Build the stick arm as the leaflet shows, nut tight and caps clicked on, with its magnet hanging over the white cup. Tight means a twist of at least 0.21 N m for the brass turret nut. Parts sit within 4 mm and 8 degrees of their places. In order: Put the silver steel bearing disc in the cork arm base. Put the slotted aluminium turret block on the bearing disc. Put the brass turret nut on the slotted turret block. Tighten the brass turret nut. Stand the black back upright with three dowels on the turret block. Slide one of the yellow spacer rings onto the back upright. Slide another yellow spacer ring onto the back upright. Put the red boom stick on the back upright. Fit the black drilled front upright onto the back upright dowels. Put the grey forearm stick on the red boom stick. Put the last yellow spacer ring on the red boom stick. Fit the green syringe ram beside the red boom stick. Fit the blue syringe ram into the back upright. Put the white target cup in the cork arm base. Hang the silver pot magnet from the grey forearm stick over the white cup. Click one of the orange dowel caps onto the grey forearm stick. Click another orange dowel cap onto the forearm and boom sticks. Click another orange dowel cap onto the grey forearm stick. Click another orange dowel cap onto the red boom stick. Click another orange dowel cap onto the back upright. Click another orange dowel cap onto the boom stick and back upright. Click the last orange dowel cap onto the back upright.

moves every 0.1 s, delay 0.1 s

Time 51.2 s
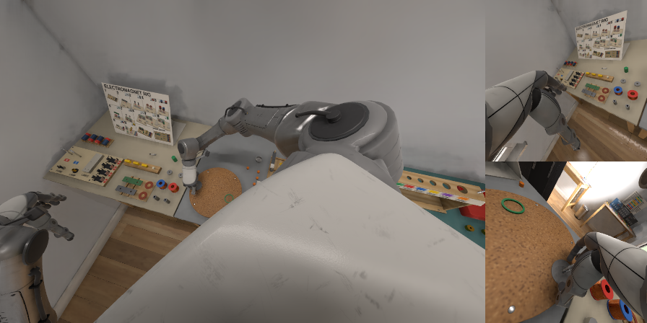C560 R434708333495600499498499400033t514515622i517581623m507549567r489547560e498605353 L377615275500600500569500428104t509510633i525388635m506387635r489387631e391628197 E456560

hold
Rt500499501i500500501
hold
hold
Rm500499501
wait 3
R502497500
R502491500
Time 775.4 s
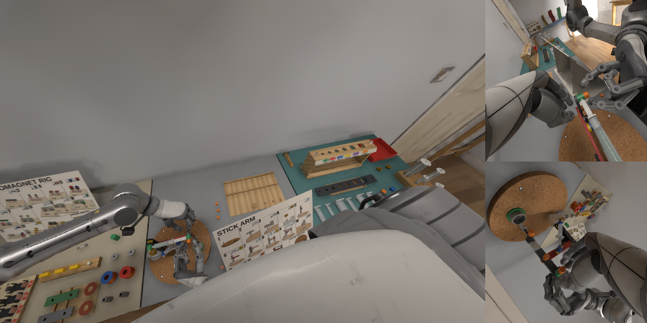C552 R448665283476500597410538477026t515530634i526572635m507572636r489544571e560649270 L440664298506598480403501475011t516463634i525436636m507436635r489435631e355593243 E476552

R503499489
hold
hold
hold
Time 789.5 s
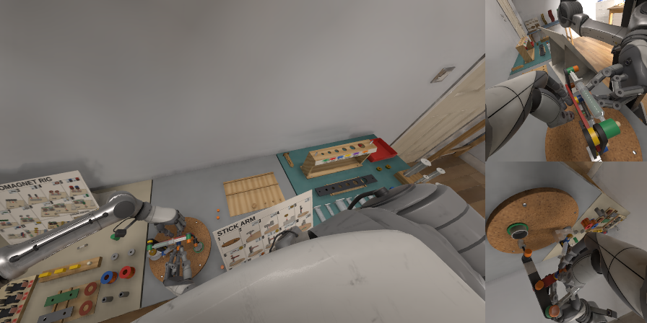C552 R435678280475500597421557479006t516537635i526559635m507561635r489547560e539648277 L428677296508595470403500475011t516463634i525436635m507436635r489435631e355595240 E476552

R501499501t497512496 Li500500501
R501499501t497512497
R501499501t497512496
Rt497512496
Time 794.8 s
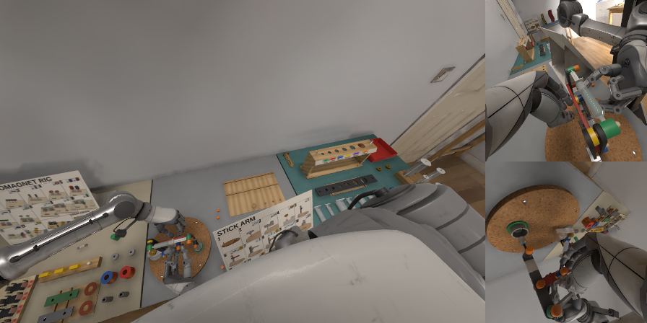C552 R435678281475500597421557480027t515529633i527572634m506572634r489546565e539648278 L428677296508595470403500476011t516463634i525436635m507436635r489435631e355595240 E476552

Rm500498501r500498504 L501499500
R502500497 L501499502
R503500493r500499502e498500499 L500499504
R504499489e498500497
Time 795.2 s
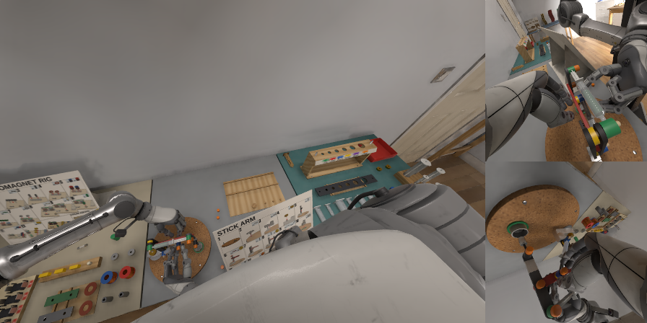C552 R435678281475500597421557480027t515529635i526572635m506572636r489544571e539648277 L428677296508595470403500475011t516463634i525436635m507436635r489435631e356595241 E476552

R504499488
R504499491
hold
hold
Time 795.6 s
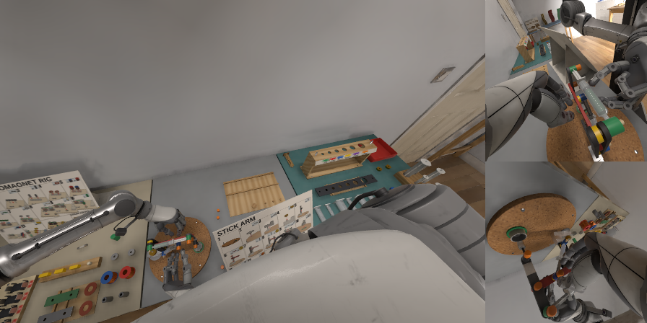C552 R436678277475500597421557479027t515529635i526572635m506572636r489543572e539648276 L427677297508595470403501476011t516463634i525436635m507436635r489435631e356595241 E476552

hold
hold
R501499498t500502500i500498500m500498500
Rt501506500i500495500m500495500
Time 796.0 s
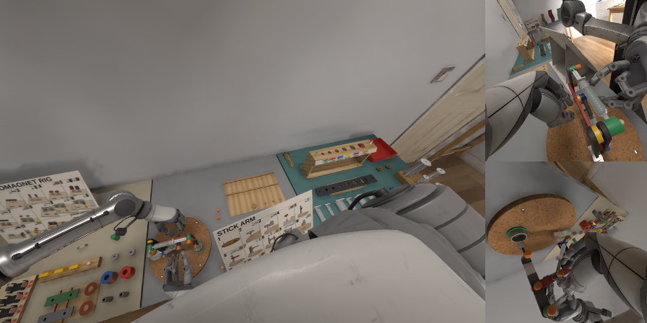C552 R436678277475500597421557480027t515529635i526572635m506572636r489543572e539648275 L427677297508595470403500475011t516463634i525436635m507436635r489435631e356595241 E476552

R501500500i500495500m500495500
R500500504t501506500i500495500m500494500
R500499506t501505500i500495500m500494500 L502499497
R500499505t501505500i500495500m500494500 L503499494
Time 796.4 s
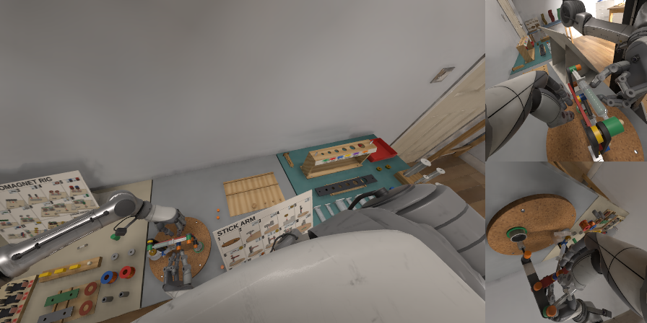C552 R436678277475500597421557480015t516535635i526567636m506566636r489543572e538648276 L427677297508595470403500475011t516463634i525436635m507436635r489435631e356595241 E476552

Rt501505500i500494500m500494500
Rt501505500i500494500m500494500
Rt501505500i500494500m500494500 L502500499
Rt501505500i500495500m500499500
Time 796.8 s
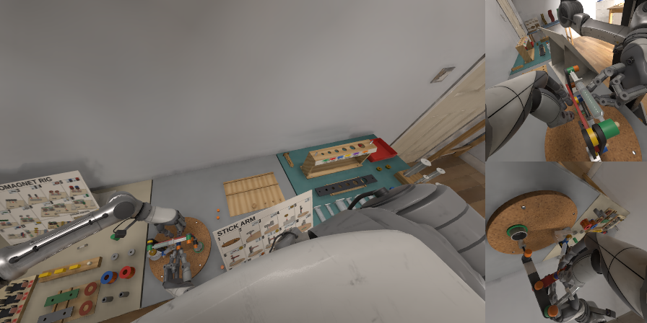C552 R436678278475500597421557480001t517542635i526559636m507559636r489543572e538648277 L428677295508595470403500475011t516463634i525436635m507436635r489435631e355595240 E476552

Rt500505498i499497499m500497498r500500499
Rt501511495i498495497m500494496r500500497
Rt501512495i498495497m500493496
Rt501511496i499494498m500492497r500500497
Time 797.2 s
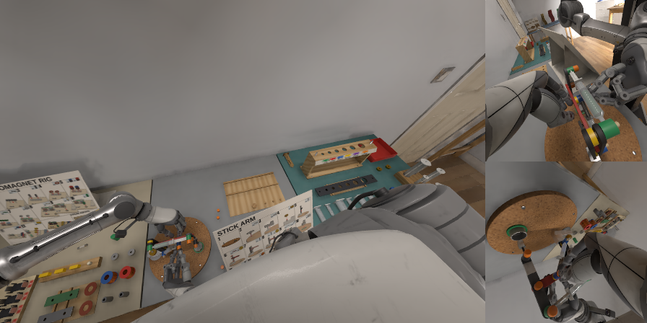C552 R436678278475500597421557479000t518546634i525556635m507557635r489544570e539648277 L428677295508595470403500475011t516463634i525436635m507436635r489435631e355595240 E476552

Rt500504499i500497499m500496499r500500497
R501500502t500504499r500500497 L502499498
Rt500505498i499496498m499497498r500501498 L502499497
R501499503t500506498m499496498 Li500499501
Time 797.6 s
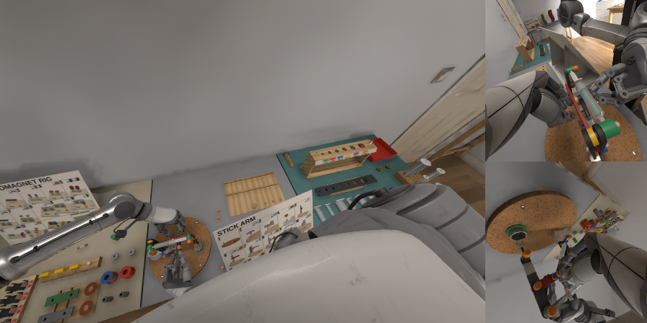C552 R436678278475500597421557479000t518547633i526556635m507555635r489544566e538648277 L428677295508595471403501475010t516463634i525436635m507436635r489435631e355595240 E476552

R501499504t500507498i498495499 L502499496
R501500505t500508497i498494498m500496498 L502500495
R500500505t501510497m500495498 L502500495
R500500506t501511496i498493497m500495497 L503500494i502498500
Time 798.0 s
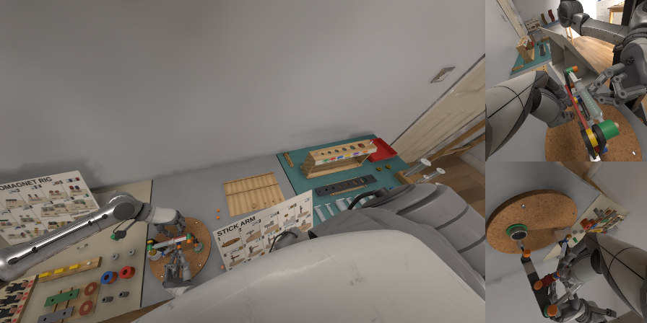C552 R435678279475500597421557479000t518547633i526556636m506554635r489544565e538648277 L428677295508595471403500475010t516463634i524437636m507436635r489435631e355595240 E476552

Rt501512495i498493497m499494497r500500499 L503500493
R500500507t501513495i498492497 L503500492i502497500
R500500508t501514494m499493496 L504500492
Rt501514495i498491497m500494497 Li503497501
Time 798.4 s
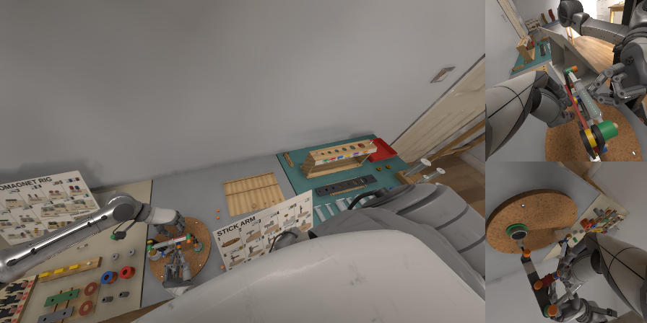C552 R435677279475500597421557480000t518547633i525556635m506553634r489545565e538648277 L428677295508596472403500475010t516463634i523437635m507436635r489435631e355595239 E476552

Rt501514495
Rt501515494r500501499 L503500493
Rt501517493i497491496m500495497 Li504496502
Rt502518493i497490496
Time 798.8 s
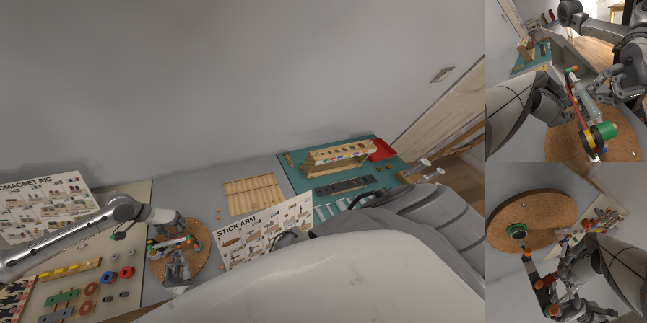C552 R435677279475500597421557479000t518547633i526556636m506551633r489545564e538648277 L428677295508596472403500475010t516463634i524437635m507436635r489435631e355595239 E476552

Rt502519492m500494497r500500499
Rt502520491i497489495
R500501506t502521491m499494497 L503500494
R500501503t502522490i497488495m498493496r500500499 L503500496i504495501
R501500501t502523489i497487494r500501499 L502500498
R501500499t502524488m499493495 L501500500
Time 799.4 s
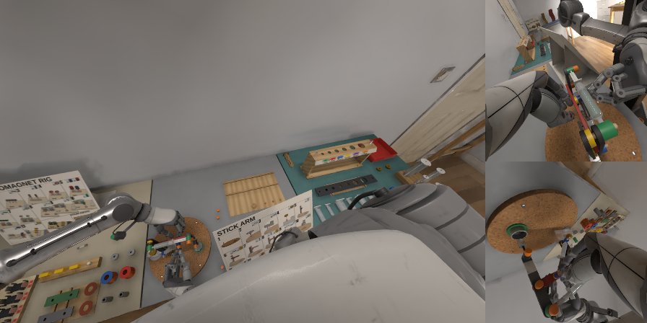C552 R435678279475500597421557480000t518547633i525556635m506550633r489545563e538648277 L428677295508596471403500475010t516463634i525437635m507436635r489435631e355595239 E476552

R501500499t502520490i497489495m501497497
Rt500505497i499501499m501507502r500498504 L502499500
Rt497488500i500511500m501519504r500497507
Rt497481502i501513501m501518504r500497507
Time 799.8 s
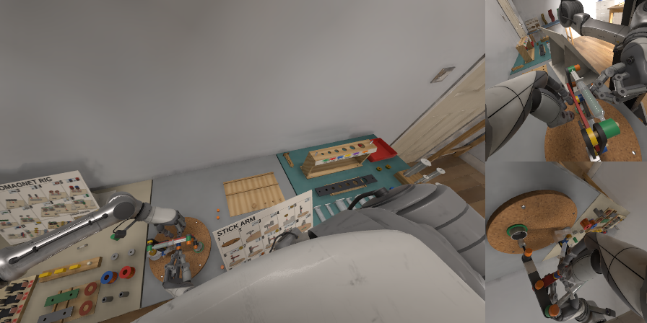C552 R436677279475500597421557480000t518548633i526557635m506548631r489546563e538648276 L428677295508595471403500475011t516463634i527435636m507436635r489435631e355595240 E476552

Ri501512500m501515503r500499506 Li500498501
Ri499507500m501514503 Li499499501
Rm500507501 Li498501500
Li497502499
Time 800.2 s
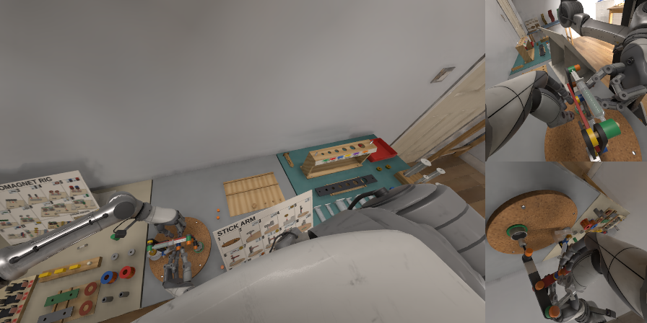C552 R436678279475500597421557480022t515530635i526570635m507567635r489543571e539648276 L428677295508595470403500475012t516463634i528433637m507436635r489435631e355595240 E476552

Li498503499
hold
R502500497 L501500501
R503500494 L500500503
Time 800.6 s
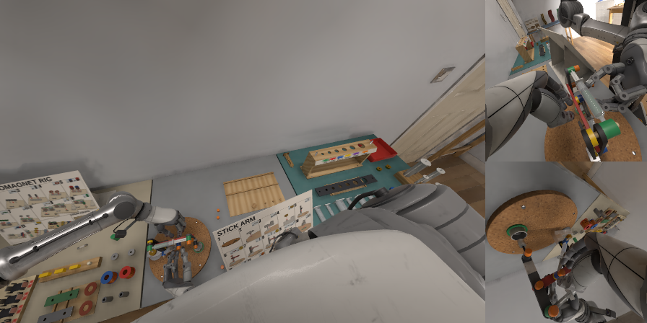C552 R436678279475500597421557480026t515529635i525571635m506572635r489543572e539648276 L428677295508595470403500475011t516463634i525436636m507436635r489435631e355595240 E476552

R504499490 L500499503
R504499487
R504499489
hold
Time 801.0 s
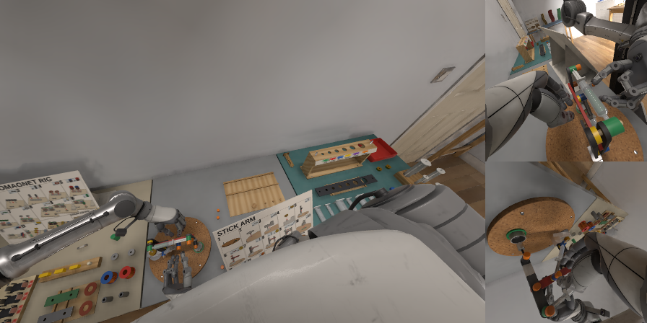C552 R437678274475500597421557480026t515529635i525571635m506572635r489543572e539649273 L428677296508595470403500476011t516463634i525436636m507436635r489435631e356595241 E476552

hold
hold
hold
R506492490496500501500 L498497512
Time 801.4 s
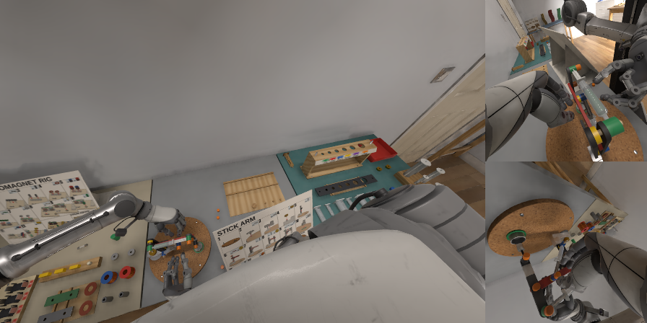C552 R437678274475500597421557480026t515529635i525571635m506572635r489543572e539649273 L428677296508595470403500475011t516463634i525436636m507436635r489435631e356595241 E476552

R511486483492501502500 L496496523e504497519
R509490487494501502500e511502487 L497496518
R504496496e510502484 L500498506
R502497499499500501500t501503500i500499500m500499500e512501480 L500497500
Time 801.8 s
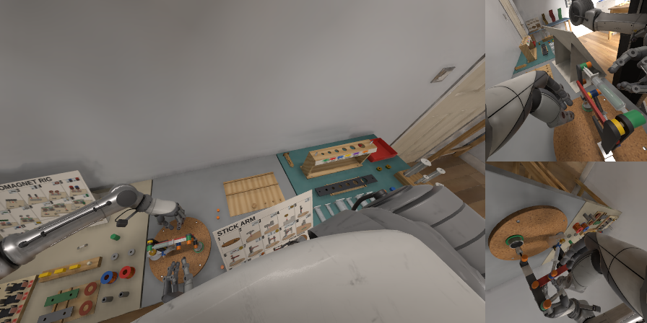C552 R439674269476508597419554476026t515529635i525571635m506572635r489543572e542649269 L426676303508595470403500476011t516463634i525436636m507436635r489435631e356594246 E476552

R507484505494500503500t501504499m501500500e521501484 L500484501500500500500
R513467512487501506500t501510498i500497499m500497499r500501499e526500496 L500468504
R516457520484501508500t500501500i500498500m500498500r500501500e525499507 L502458503
R517455526483501508500t500503499r500500499e521499512 L503455499
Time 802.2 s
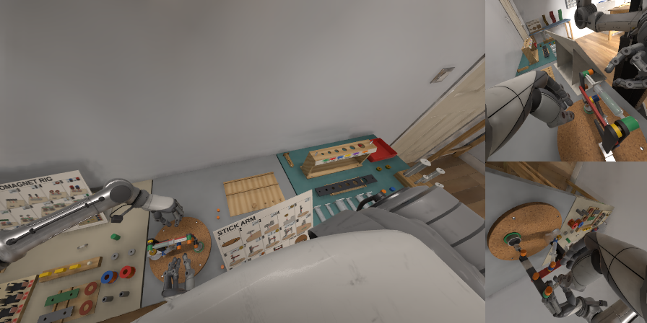C552 R443666273476519595416546470018t516536633i525570635m507570635r489544571e551650264 L426667304508595471403501476011t516463634i525436636m507436635r489435631e355591247 E476552

R516454529484502508500t500508498i500496499m500496499r500500497e517498515 L503454495
R516455531484502509500t500497500i500499500m500499500r500499500e514498514 L502455493
R517460536484502508500t499495501r500500501e515497511 L502457494
R520467541484501506500 L502461495
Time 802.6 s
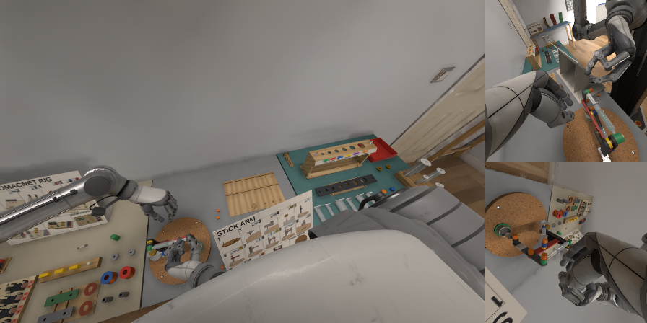C552 R449648285474540588411526462014t517538633i525567635m507567634r489543570e559649270 L426648302508595471403500476011t516463634i525436636m507436635r489435631e350580244 E476552

R522477546484500504500 L502475497
R523488549485499502500 L502491498
R522499551487498500500 L502499500
R522509550488498498500
